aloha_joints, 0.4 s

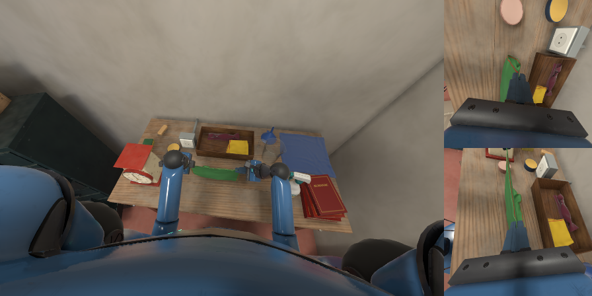R joints -6 -9 119 40 -86 93, 433 -37 190, 28 67 -69, 93 0 38, 2. L joints 0 -9 131 0 -99 -91, 432 215 193, 38 0 -93, 93 -1 38, 2. Torso joints 825. Base. Camera 101 8 879, 55 7 -83, 12 -99 0
[-0.001, -0.165, 2.286, 0.002, -1.731, -1.581, 0.02, -0.099, -0.149, 2.086, 0.695, -1.499, 1.626, 0.02, 0.825, 0.000, 0.000, 0.000]

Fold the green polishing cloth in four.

[-0.001, -0.253, 2.277, -0.001, -1.684, -1.582, 0.00, -0.108, -0.228, 2.076, 0.695, -1.462, 1.606, 0.01, 0.825, 0.000, 0.000, 0.000]
